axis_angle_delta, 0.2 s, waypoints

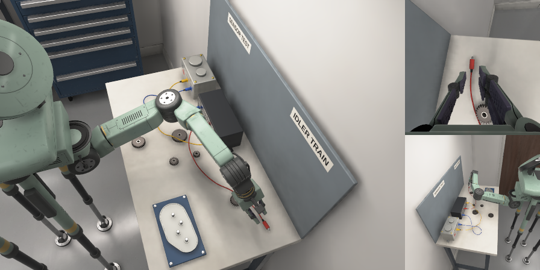R 760 -374 69, 35 -29 -89, -93 -21 -30, 27. Base. Camera 413 -673 1073, 22 54 -81, 94 -33 4

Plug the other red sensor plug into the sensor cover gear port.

position: 1.4 -0.9 -1.3; rotation: 0.42 0.91 -0.06 8.5
base: 0.0 0.0 0.0
